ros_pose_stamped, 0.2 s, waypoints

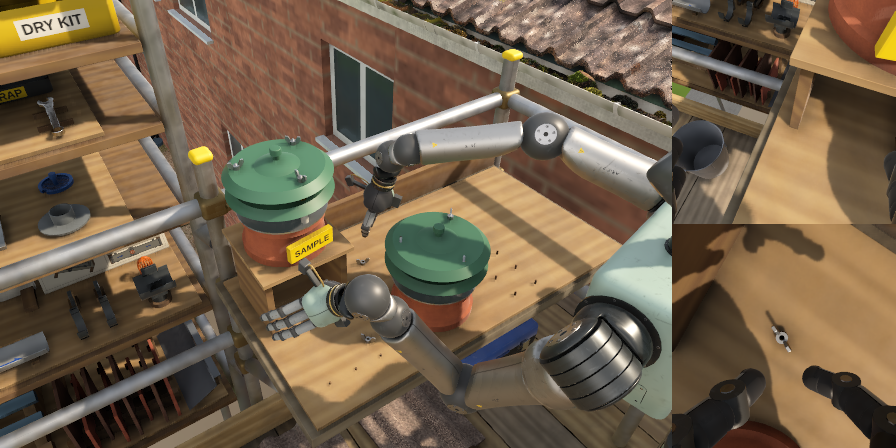R 727 42 146, 20 13 -97, 44 -90 -3, 23, tips 0 -21 145, 23 102 129, 0 20 147, -23 103 129. L 571 402 240, 77 7 -64, 9 -100 0, 126, tips 0 76 145, 23 -74 146, 0 -74 147, -23 -74 146. Base. Camera -40 822 1052, 58 -51 -63, -68 -74 -4
right_pose: {position: {x: 0.7270, y: 0.0421, z: 0.1456}, orientation: {x: -0.968, y: -0.221, z: -0.111, w: 0.042}}
right_gripper: {position: 0.0235}
right_thumb: {thumb_x: 0.0000, thumb_y: -0.0213, thumb_z: 0.1451}
right_index: {index_x: 0.0230, index_y: 0.1024, index_z: 0.1290}
right_middle: {middle_x: 0.0000, middle_y: 0.0198, middle_z: 0.1467}
right_ring: {ring_x: -0.0230, ring_y: 0.1026, ring_z: 0.1288}
left_pose: {position: {x: 0.5711, y: 0.4015, z: 0.2396}, orientation: {x: -0.904, y: -0.043, z: -0.426, w: 0.019}}
left_gripper: {position: 0.1261}
left_thumb: {thumb_x: 0.0000, thumb_y: 0.0760, thumb_z: 0.1449}
left_index: {index_x: 0.0230, index_y: -0.0737, index_z: 0.1465}
left_middle: {middle_x: 0.0000, middle_y: -0.0738, middle_z: 0.1466}
left_ring: {ring_x: -0.0230, ring_y: -0.0740, ring_z: 0.1465}
base: {forward: 0.0000, left: 0.0000, turn_left: 0.000}

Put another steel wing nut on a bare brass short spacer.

right_pose: {position: {x: 0.7268, y: 0.0423, z: 0.1117}, orientation: {x: -0.937, y: -0.327, z: -0.118, w: 0.042}}
right_gripper: {position: 0.0242}
right_thumb: {thumb_x: 0.0000, thumb_y: -0.0218, thumb_z: 0.1453}
right_index: {index_x: 0.0230, index_y: 0.1024, index_z: 0.1289}
right_middle: {middle_x: 0.0000, middle_y: 0.0196, middle_z: 0.1467}
right_ring: {ring_x: -0.0230, ring_y: 0.1035, ring_z: 0.1291}
left_pose: {position: {x: 0.5711, y: 0.4019, z: 0.2394}, orientation: {x: -0.904, y: -0.043, z: -0.425, w: 0.020}}
left_thumb: {thumb_x: 0.0000, thumb_y: 0.0754, thumb_z: 0.1448}
left_middle: {middle_x: 0.0000, middle_y: -0.0747, middle_z: 0.1462}
left_ring: {ring_x: -0.0230, ring_y: -0.0737, ring_z: 0.1465}
base: {forward: 0.0000, left: 0.0001, turn_left: 0.000}
